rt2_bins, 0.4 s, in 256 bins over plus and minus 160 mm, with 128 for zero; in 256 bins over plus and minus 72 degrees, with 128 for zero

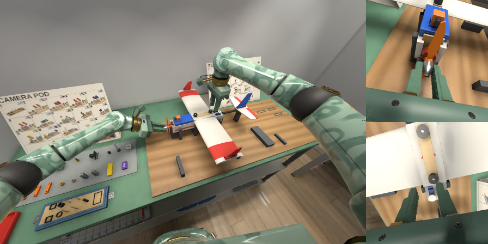R 594 -227 186, -1 0 -100, 99 16 -1, 32. L 563 29 98, 15 -86 -49, -98 -17 0, 17. Base. Head -8 46. Camera 151 -11 563, 69 -10 -72, -14 -99 0

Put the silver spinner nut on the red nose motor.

0 136 133 123 128 128 128 181 128 128 128 128 128 128 255 128 128 128 128 128
